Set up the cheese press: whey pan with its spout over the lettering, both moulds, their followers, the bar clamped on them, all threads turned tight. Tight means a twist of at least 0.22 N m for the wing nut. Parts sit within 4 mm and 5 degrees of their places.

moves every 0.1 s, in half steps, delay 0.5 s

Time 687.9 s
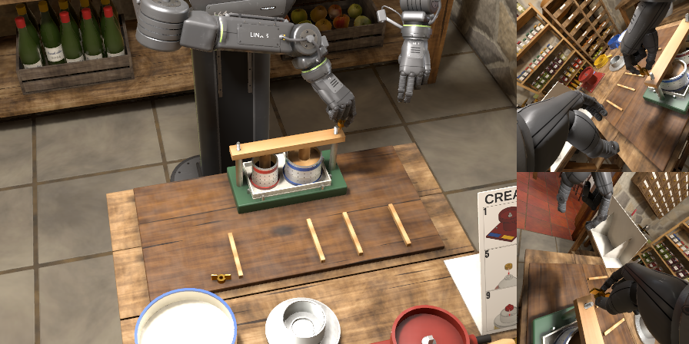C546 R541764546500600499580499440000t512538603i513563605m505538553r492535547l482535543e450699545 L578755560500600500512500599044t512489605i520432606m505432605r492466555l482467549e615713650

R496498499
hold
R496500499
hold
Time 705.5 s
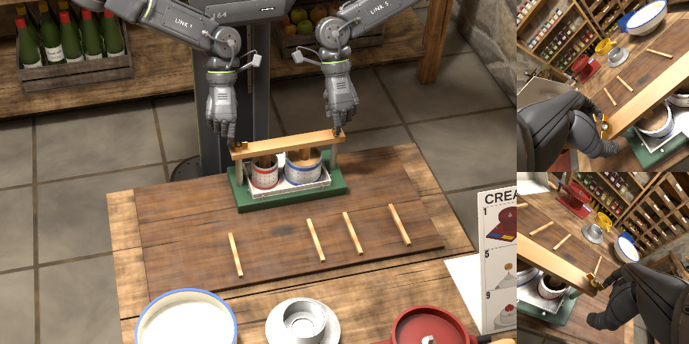C546 R481769541500600509504509400029t513512604i513571605m505536562r492534555l482533550e419680552 L537769548498600509476491597027t513488604i511432606m505463562r492466556l482467550e598694597

R488500441500476500500e441534498 L558500490i500507499
R458500448500476500500i501503500e406550502 L545500465i499504499
R437502474499476498500i500505500e389554514 L519500446
R429502501499476498500i499506500e390552524 L490500440i499498500
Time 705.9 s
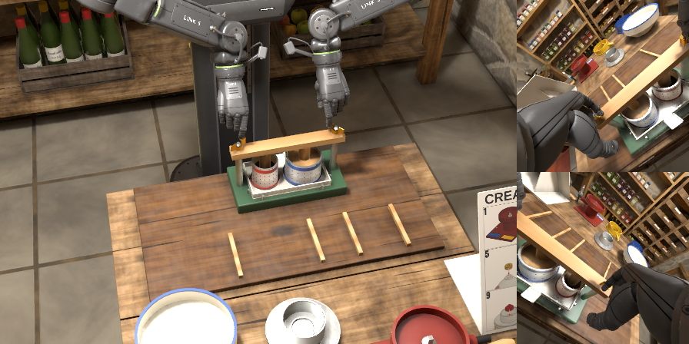C546 R488769544499600509517509402027t513512604i511566605m505536562r492534555l482533550e423680551 L535768557498600508476492597030t513488604i513427605m505463562r492466556l482467550e597694597

R441502533500476500500i499505500e412538526 L462500453i499496501
R465500555500476500500i499502500e445524519 L444500476i499494501
R498500561500476500500i499498500e489508504 L442500508i500494501
R528498554500476500500i499496501 L448500535i500496500
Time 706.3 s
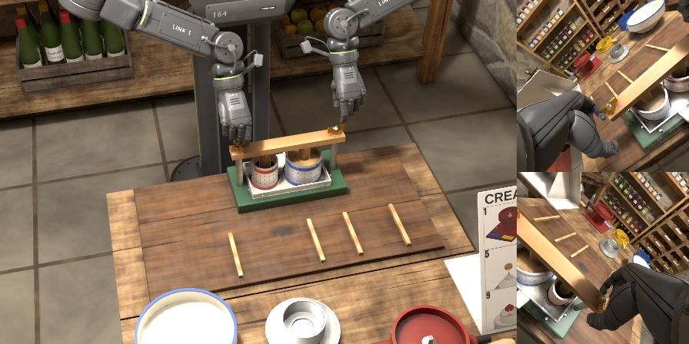C546 R487769536497600509531509405024t513512604i514562605m505536562r492534555l482533550e416685550 L544768555498600508476492597025t513488604i513438604m505463562r492466556l482467550e603695605

R550498526500476500500i500494501 L471500555i501499500
R558498496500476500500i501493501 L498500561
R545500465500476500500i502496500 L531500553i501504500
R524500444500476500500 L553500534i501506500
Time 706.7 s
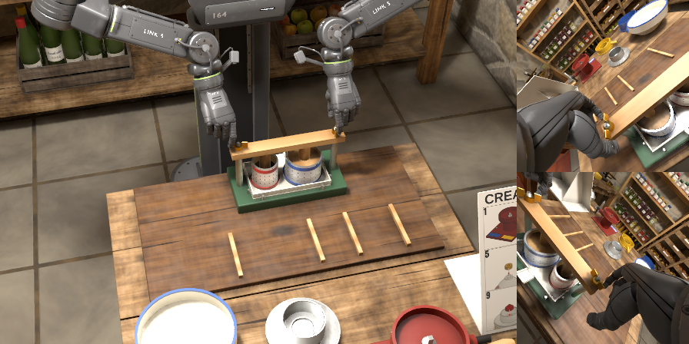C546 R478769540496600508544509411030t513512604i513572605m505536562r492534555l482533550e400692554 L539769548498600509476491597026t513488604i512434605m505463562r492466556l482467550e599694598

R491500440500476500500 L558500505i500507500e539506557
R462500447499478498500i500504500e446520521 L553500477i500506500e528502542
R440500471499478498500i500505500e424530530 L534500454i499502500e506498511
R432500498499478498500i499505500e413542538 L507500441e488496481
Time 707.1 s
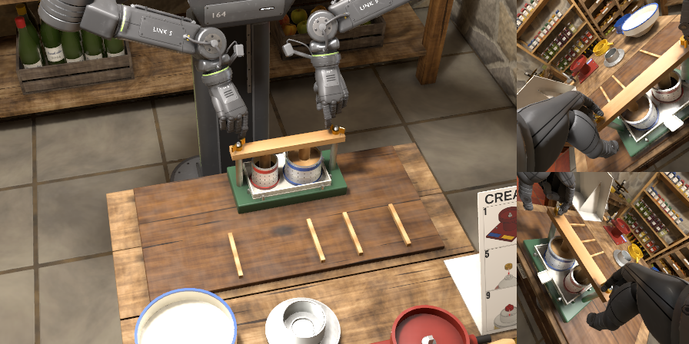C546 R485769543495600507556509418026t513512604i512564606m505536562r492534555l482533550e405691552 L534769556498600508476492597030t513488604i512428605m505463562r492466556l482467550e596694595

R444500528500476500500i499503500e428534537 L475500447i499497500e471490455
R464502551500476500500i499499500e450522528 L453500463i499495500
R497502558500476500500 L441498491i499494500
R527500552500476500500i500494500 L441498521i500494500
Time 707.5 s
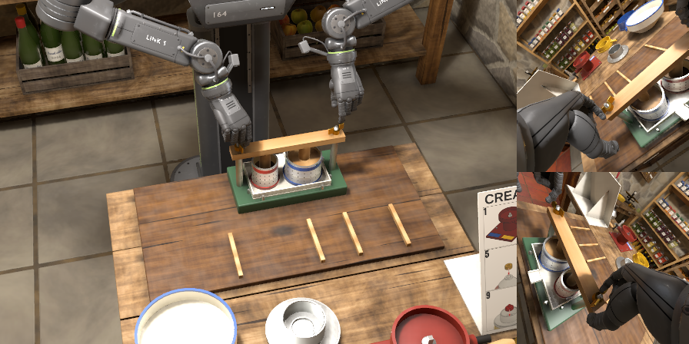C546 R484769534494600507567509426025t513512604i514564605m505536562r492534555l482533550e403692553 L543769556498600508477492597025t513488604i514437605m505463562r492466556l482467550e603695604

R551500528501476502500i501493500 L460500546
R560498498500476500500 L486500561
R550500465500476500500i501499500 L517500560i501503501
R529500445500476500500 L542500546i501505501
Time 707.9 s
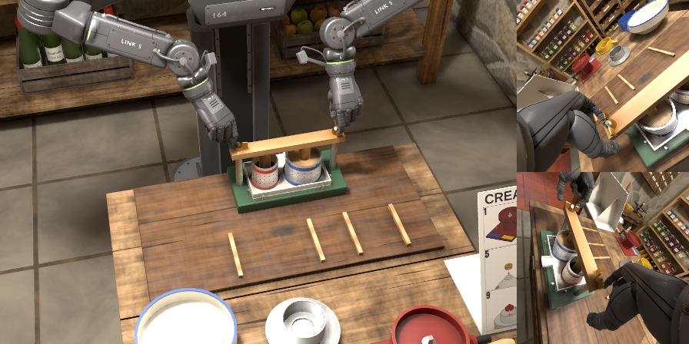C546 R476769538494600506577508436030t513512604i512572605m505536562r492534555l482533550e391697558 L540769548498600509476491597026t513488604i512436605m505463562r492466556l482467550e599694599

R495500439500476500500i500503500 L555500520i500507500
R467500443500476500500i500505500 L558500492i500507500
R446500469499478498500i500505500 L542500466i499504500
R438500497499478498500i499504500 L520500450
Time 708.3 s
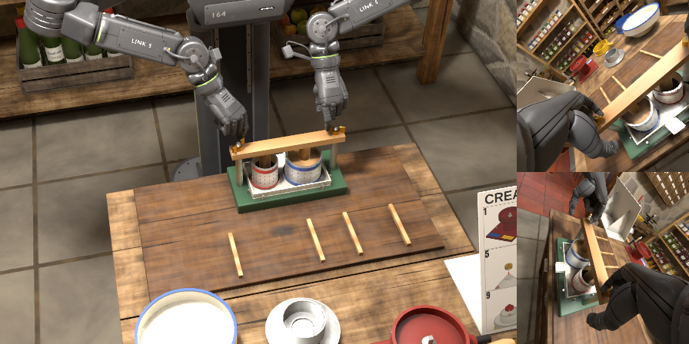C546 R483769541493600505584509447025t513512604i512563605m505536562r492534555l482533550e395697555 L534769554498600508476492597030t513488604i512428605m505463562r492466556l482467550e596694595

R448500523500478500500e447524531 L492500448i498498500
R467500536498480501500i499497500 L475500460i498495500
R489500537498484501500i500494500 L469500476i499494500
R504500532500486500500i501493500 L471500488i500493500
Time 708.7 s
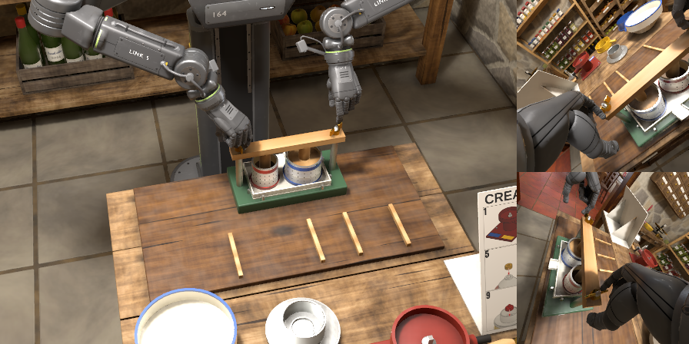C546 R482769532492600504591509460027t513512604i514566605m505536562r492534555l482533550e397696554 L542769557498600508476492597025t513488604i514436606m505463562r492466556l482467550e602696603

R509500522i501493501 L479498498
Ri502494501 Li501497500
hold
hold
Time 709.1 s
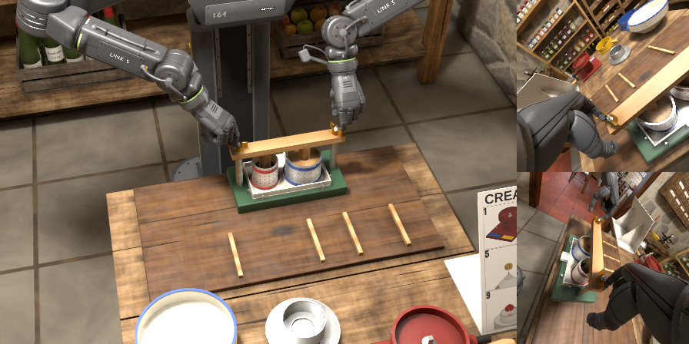C546 R475769535492600502595508471030t513512604i511573605m505536562r492534555l482533550e389699559 L542769549498600509476491597025t513488604i512438605m505463562r492466556l482467550e601696601

Ri502500500
Ri502502500 Li502501500
R501490504t500505500i501494500 L501500502498500501500t500495500i501500500
R501474504 L502500499496498499500
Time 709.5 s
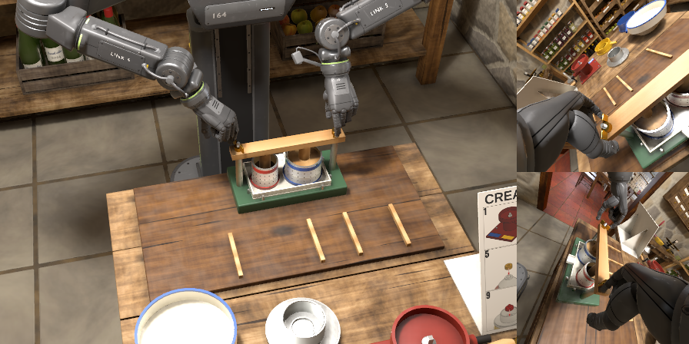C546 R476769537492600502597508476026t513512604i512564606m505536562r492534555l482533550e389700559 L539769548498600508476491597028t513488604i511431605m505463562r492466556l482467550e598696597

R508466499499502498500t500505500i500495500 L504502499
R523468493499508496500t500504500 L506502498493496498500t500496500
R542482487498516492500t500504500 L508502498493496498500
R559496479494524489500t500501500 L508502498491496499500t500497500
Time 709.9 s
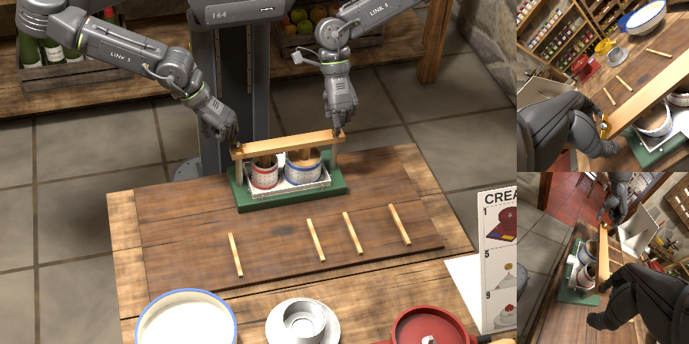C546 R476769537492600502597508476025t513512604i513563605m505536562r492534555l482533550e389700559 L539769548498600508476491597028t513488604i512431605m505463562r492466556l482467550e598696597

R555510482494522487500t500504500i500495499 L507502496493496498500t500501500i500502500r500500499
R535522491t500502500i499500500 L508502498493496498500t501493498i501510499m500500499l500500499
R516528497t500503499i500497499 L506502498494496500500t500499500i500502500m500500501
R503530501499502498500t500501500i500502500 L502500499t500499500i500504500m500500501
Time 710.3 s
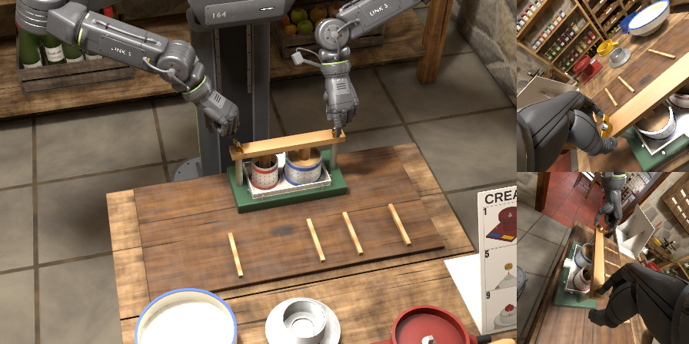C546 R478765537493600502596507473016t513518604i513557606m505536562r492534555l482533550e389699559 L539770548499600505474494597022t513482604i512431605m505463562r492466556l482467550e598696597

R501522502500516500500 L500500500497512499500t499501501i499504500
R499514503500540500500t500499501 L501500502500538500500l500500501e517496526
R501504502500564500500 L501498502500562500500i500504500
R501500502497578499500e520514485 L501498502498576501500t500495499i501505499e536514556
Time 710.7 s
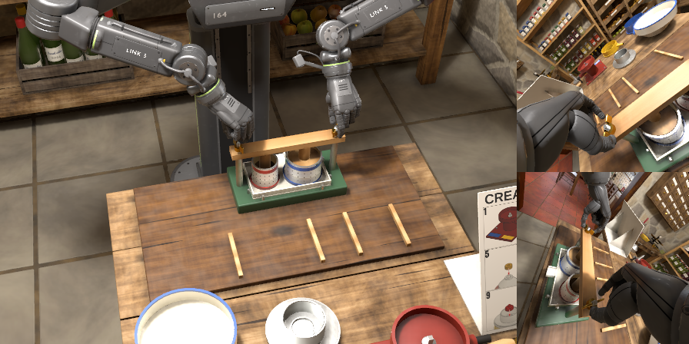C546 R486767534499600500593501463012t513521604i513556605m505536562r492534555l482533550e395699555 L541770547500600501472499596016t513478604i513436605m505463562r492466555l482467550e599697597

R503496501497584499500 L501498502498580501500t501484495i502515496m500500498r500499498l500500498e539522557
R503498501497584499500 L501498502498582501500t501482494i502516495m500500497r500500497l501500498e533528550
R503498501498584501500t502501499i499500500 L501498502498582501500t500488496i502512497l501500498e523524539
R501498504498584501500t503502499e573484471 L501498502498582501500t499495499i501507499m500500497r500500498l501499498e518516530
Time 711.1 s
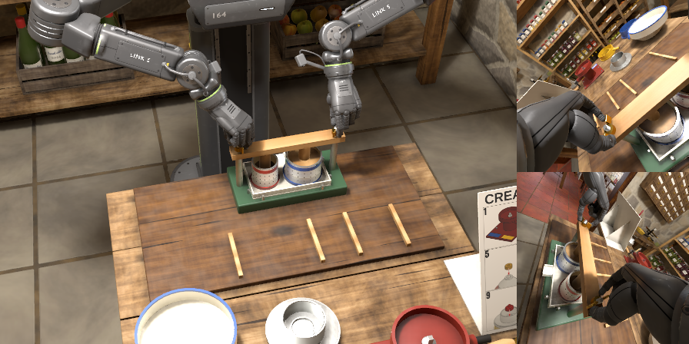C546 R486771534499600501587501451013t513521605i513557605m505536562r492534555l482533550e396701554 L541771546500600501483499599015t513479604i512440605m505463563r492466555l482467550e600698599

R501498504498586501500t505502499e588456472 L501498502499582503500t498501501i501502500r500500498
R499496503498586501500t506502500e600436479 L501498502499582503500t497505502i500500501m500500497r500500498l500500498
R499496503498586501500t507502500e607424487 L499498503498582501500r500499498l500500498
R499496503499586503500t507502500e616422497 L498498501498582501500t496504501l500499499
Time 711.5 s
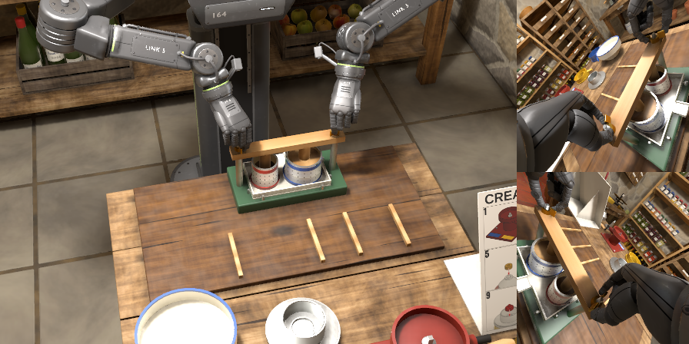C546 R486771534499600501556501417014t510520605i513557605m505536562r492534555l482533550e400704551 L541771546500600501529499596001t515469602i513447603m505464560r492466553l482467549e606700608

R498496501499572503500t506506500i500494499m500500499r500500499l500500499e600434504 L497498503498582501500t495504501r500499500
R496496501499546503500t506509499i500491498m500500497r500500497l501500498 L497498503499584503500t495504501i501501500m500500501r500500501l500500501
L495498506499570503500t493505501m500500502r500500502
Rt507508499i499492498m500500497l501500498 L494498506501546502500i500501500m500500503l500501502
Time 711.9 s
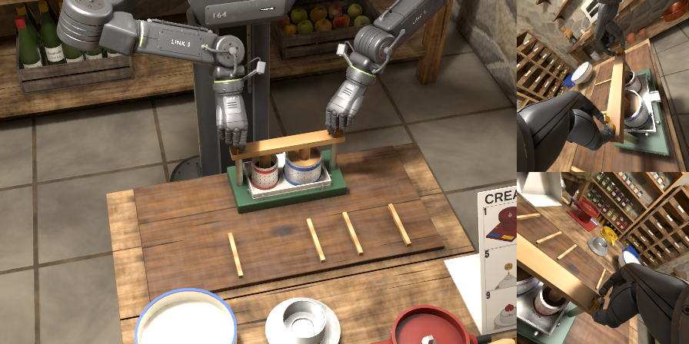C546 R487771534500600501510501401014t508520604i513557605m505536562r492534555l482533550e412699547 L541770546500600501569499572004t517470603i513445605m505463557r492466551l482467546e608701612

Rt508506500i499495499m500500497r500500498l500500498 L494498508500524500500t492506501r500500502
Rt508505500i498496499r500500498 Li501500500m500500502
Rt508504500i498497499r500501499l500501499 Lr500501502l500500501
Ri498498499m500500501 Lt492505501m500500502
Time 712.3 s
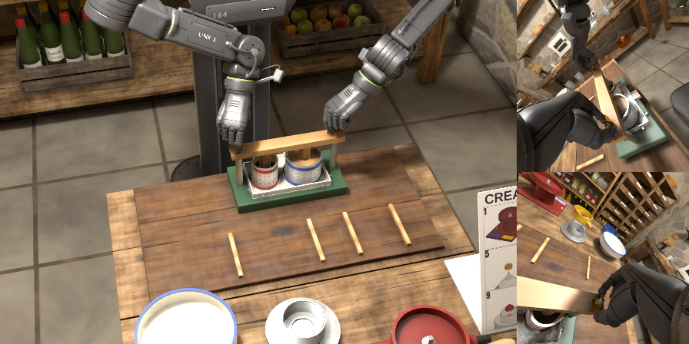C546 R487771533500600500475500403013t505521604i515557606m505537560r492534553l482533548e428688547 L542770546500600500594500534004t521471603i512444605m505464557r492465551l482466546e607704609

R497498503500500500500t509503500m500500502r500501501l500500501 L497498503500500500500
Rt509504500m500500502 Ll501500501
Rm500500502r500500502l500499502
hold
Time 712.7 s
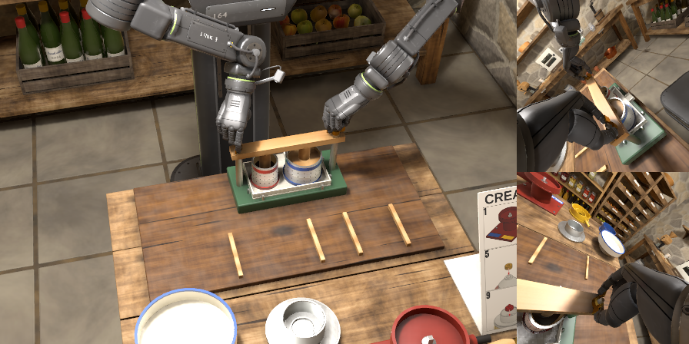C546 R487771533500600500473500404014t504520604i515556606m505537557r492534551l482533546e429687547 L541770545499600500598501521006t521472603i512444605m505464559r492466553l482467548e606707606

R498498501500500500500 L499498503500500500500
hold
hold
hold
R497498503i499498500 L497498503t493504501i500499500
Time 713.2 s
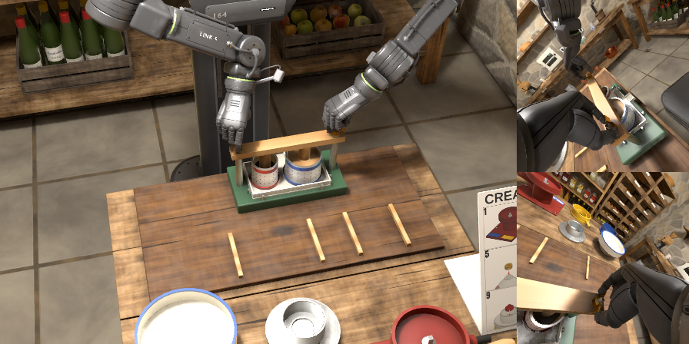C546 R487771534500600500474500403014t503520604i515557606m505536559r492534553l482533548e429687547 L541770545498600500597502522006t521473603i512445605m506464561r492466554l482467549e606707606

R497498503501496502500t509501501i499501500m500500501e506486505 L495498506499494498500t493507501i500497500r500500501
R495496504501486502500t508491502i498511501m500500502r500500501l500500501e508470512 L497494509501482497500t492516502i500487501m500500501
R494488502501472502500t509481501i498521500m500500502r500500502e498456520 L499474511501466497500t492525501i500478500l500500501
R490474501500460500500t508480500i498522499m500500502l500500502e470456524 L511448513499454498500t493524500i500478500
R466450500500462500500i498517498e429454533 L546428525499438498500t497515499i501484499
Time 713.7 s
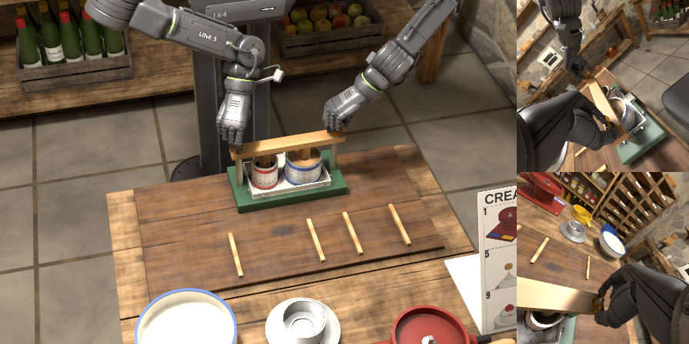C546 R487771534500600500475500403014t503520604i515557605m505536560r492534553l482533548e429687547 L541770545498600500597502523007t521474604i512444605m506464561r492466554l483467549e606707607

R439428498500468500500i500506499r500499501e391456547 L585422542499424498500i501494499
R409422497500472500500i500501500 L609424554500416500500i500499500
R392428498500472500500e323508571 L616430556500416500500i500501500
R386438498500472500500e310556575 L599444546502428499500t500499500i500501500
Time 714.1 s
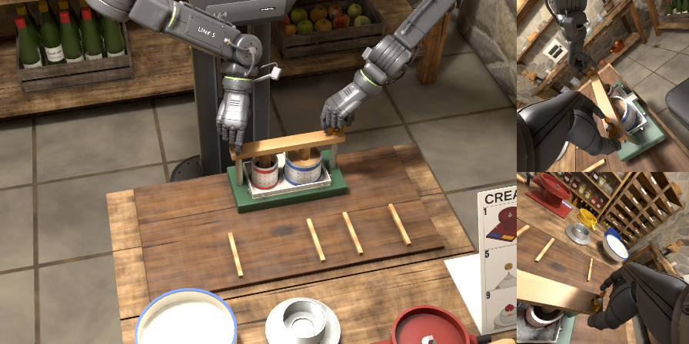C546 R487770534499600500485500401034t511507605i513572606m505536562r492534555l482533549e429683548 L542768546500600500594500535034t515492606i512428606m506464562r492466555l482467550e607705608

R389448495500474500500e326578580 L574460535502446499500t500499500
R408462494500478500500e368576573 L544476520501466497500
R434472496500484500500e409564558 L522488510501484497500
R462484499
